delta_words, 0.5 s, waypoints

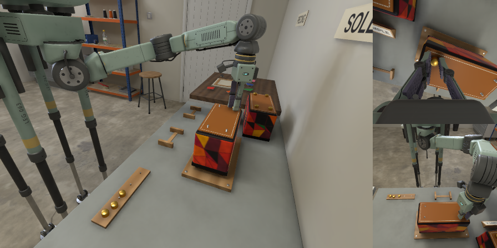R 193 243 589, 0 100 0, -3 0 -100, 16. Base. Camera 1209, 3 49 87, 100 -6 0

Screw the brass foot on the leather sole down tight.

R tipaway 0 open 10
